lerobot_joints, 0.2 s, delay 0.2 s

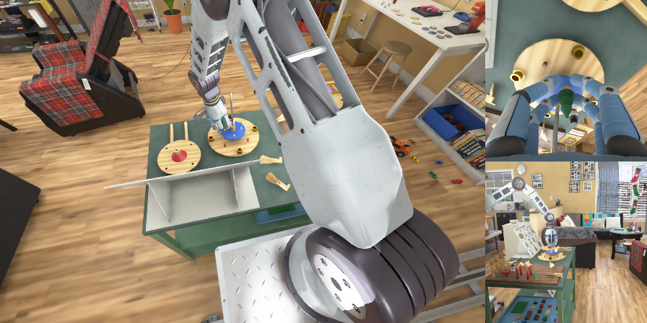R joints -16 54 92 -15 32 -1, 835 137 103, 8 -12 -99, 87 50 1, 12, tips 18 -15 147, 18 14 146, -18 16 147, -18 -16 147. Torso joints 504. Base. Camera 230 174 703, 55 -13 -82, -22 -98 0
{"j1.pos": -16.0, "j2.pos": 53.9, "j3.pos": 92.4, "j4.pos": -15.3, "j5.pos": 32.3, "j6.pos": -0.9, "grip.pos": 10, "thumb_x.pos": 18.4, "thumb_y.pos": -14.5, "thumb_z.pos": 146.5, "index_x.pos": 18.4, "index_y.pos": 13.8, "index_z.pos": 146.3, "middle_x.pos": -18.4, "middle_y.pos": 15.8, "middle_z.pos": 147.1, "ring_x.pos": -18.4, "ring_y.pos": -15.8, "ring_z.pos": 147.0, "t1.pos": 503.6, "forward.pos": 0.0, "left.pos": 0.0, "turn_left.pos": 0.0}

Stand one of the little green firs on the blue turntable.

{"j1.pos": -16.4, "j2.pos": 55.2, "j3.pos": 92.0, "j4.pos": -18.2, "j5.pos": 31.4, "j6.pos": 2.1, "grip.pos": 10, "thumb_x.pos": 18.4, "thumb_y.pos": -14.6, "thumb_z.pos": 146.1, "index_x.pos": 18.4, "index_y.pos": 14.2, "index_z.pos": 146.4, "middle_x.pos": -18.4, "middle_y.pos": -1.2, "middle_z.pos": 140.0, "ring_x.pos": -18.4, "ring_y.pos": 0.2, "ring_z.pos": 140.0, "t1.pos": 503.6, "forward.pos": 0.0, "left.pos": -0.1, "turn_left.pos": 0.0}
